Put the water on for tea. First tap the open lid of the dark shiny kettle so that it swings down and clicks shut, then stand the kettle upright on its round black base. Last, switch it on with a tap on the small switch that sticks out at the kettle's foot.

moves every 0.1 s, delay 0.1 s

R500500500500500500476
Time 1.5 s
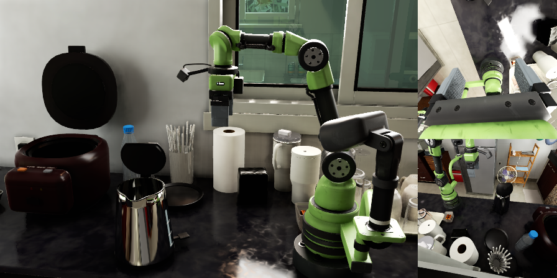C518 R509568492500600500515500599094

R494501507501497500500
R484503517503491500500
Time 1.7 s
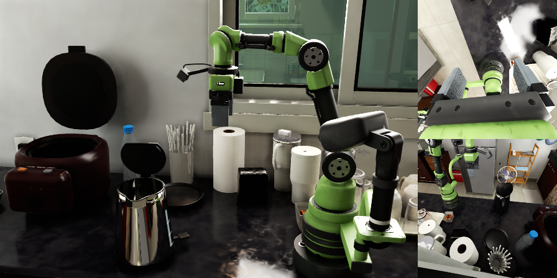C518 R509568492500600500515500599090

R473506528505485500500
R465508536507480500500
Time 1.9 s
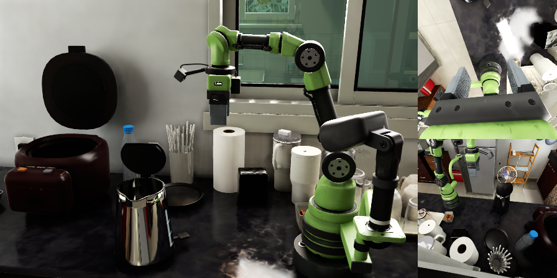C518 R506568495500600501510499599070

R462510539508478501500
R461511539509476502500
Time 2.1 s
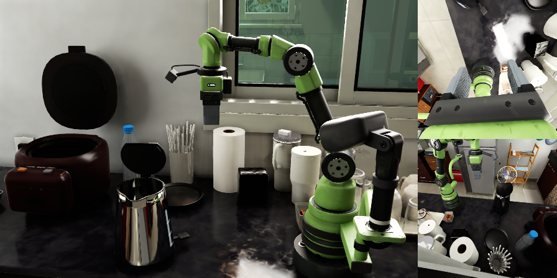C518 R501570501499600505499495600070

R462511537509475503500
R463512535509475503500
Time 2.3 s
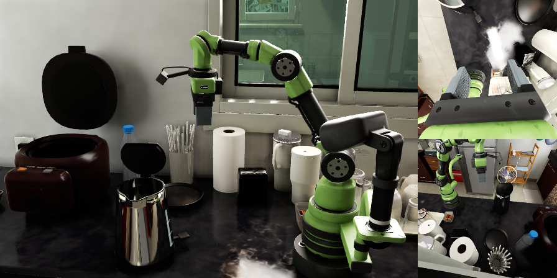C518 R495571506498600509487491599070

R465512532509475503500
R467513528509475504500
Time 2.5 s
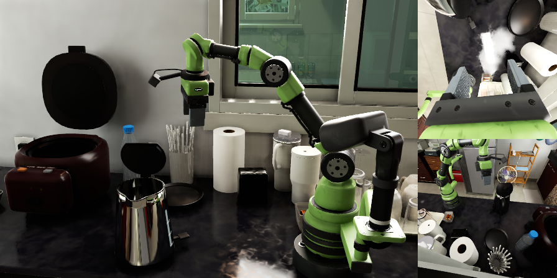C518 R491573511496599512477487597070

R469513525508475505500
R470513522508475505500
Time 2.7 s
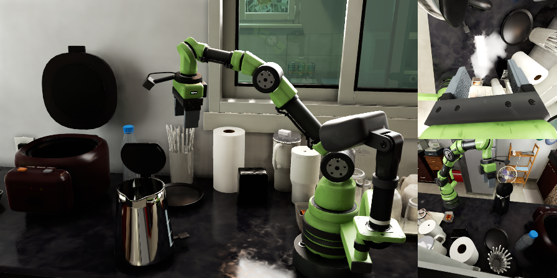C518 R484575516491598517462481591070

R472513519508475506500
R473513516507475506500
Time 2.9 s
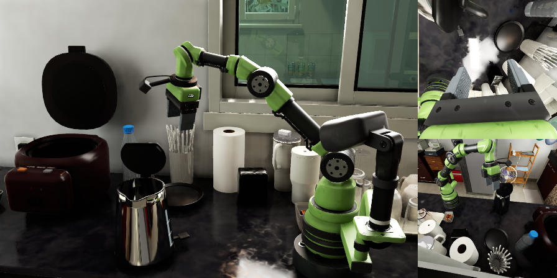C518 R480577519486597519451477584070

R475513513507475507500
R477513510506475507500
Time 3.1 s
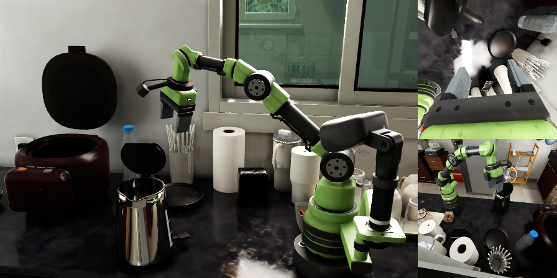C518 R476579522481596520441472576070

R479513506505475506500
R480513503503475505500
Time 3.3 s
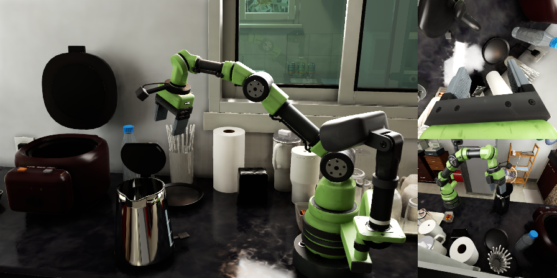C518 R472581523475595520432468566070

R481513499501475503500
R483513496500474502500
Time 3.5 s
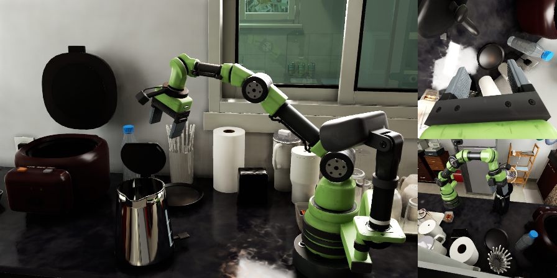C518 R469584524470594518425465556070

R485513493500474501500
R487513490499474501500
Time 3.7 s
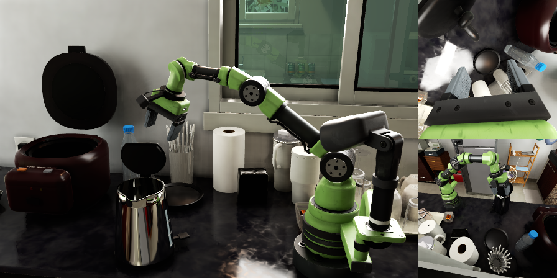C518 R466586523467593514418464545070

R488512487499474501500
R489511484499474500500
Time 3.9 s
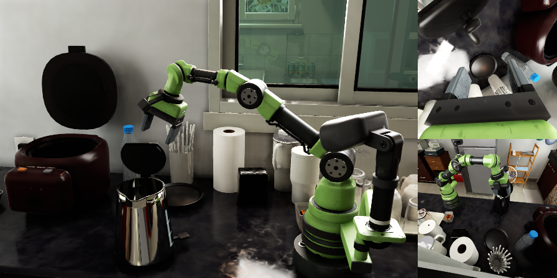C518 R464588522465593509413464533070

R491510480499476500500
R492510477499480500500
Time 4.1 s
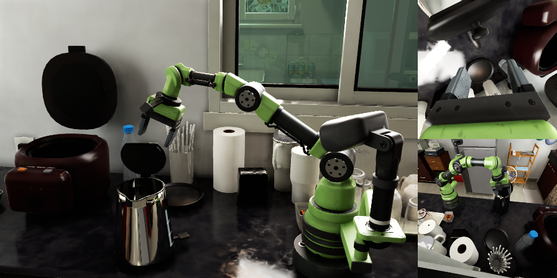C518 R463589519464593503409464521070

R493509472499486500500
R493509466500492500500
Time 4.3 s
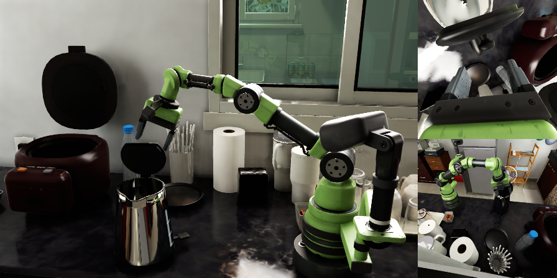C518 R462590517464593500407464513070

R493507462
R495505460
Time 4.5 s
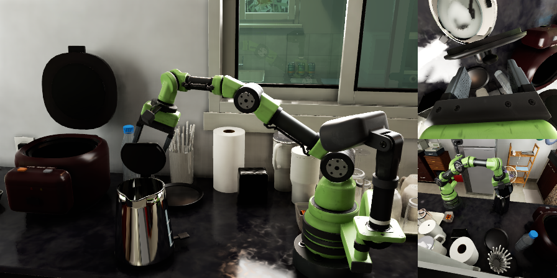C518 R460592510464593497407464507070

R498503475
R501502498500500499500
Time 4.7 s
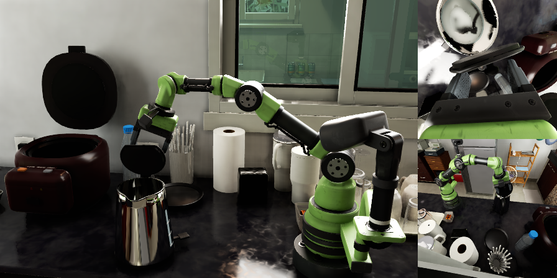C518 R460593504464593497407464506070

R505504523500500498500
R510507540499500497500
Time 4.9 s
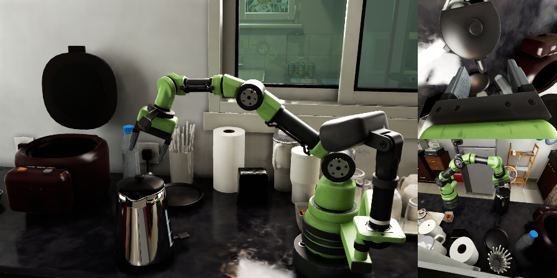C518 R460593503464593497407465506070

R513509545499500496500
R515510543
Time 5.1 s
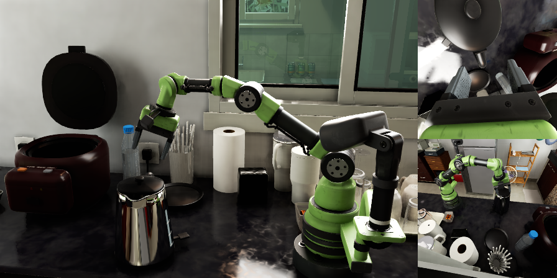C518 R461594510466594497406466506070

R513509532500500497500
R508506519
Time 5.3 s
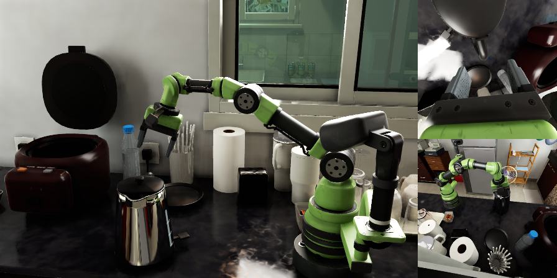C518 R463596515468595497406468506070

hold
hold
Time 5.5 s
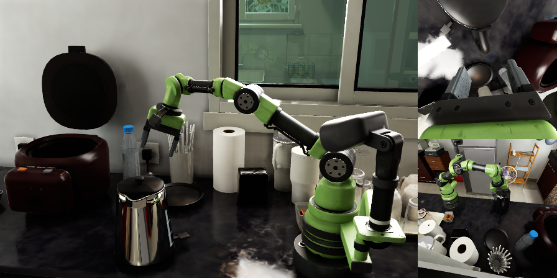C518 R465597520469595496405469506070

hold
hold
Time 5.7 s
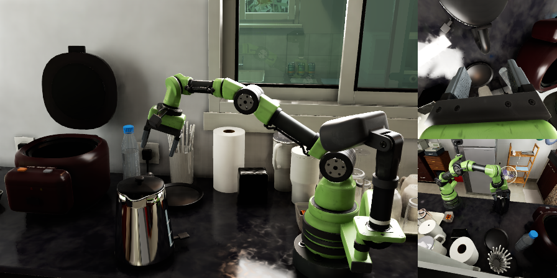C518 R465597520469595497405469506070

R500502499500500501503
R497512494497499502500
R494523487494498504500
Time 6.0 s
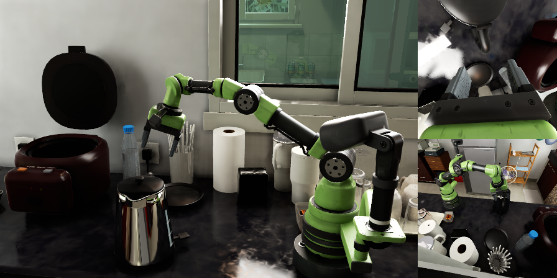C518 R465597520469595497405469506072

R489536481490496506500
R485544478487495508500
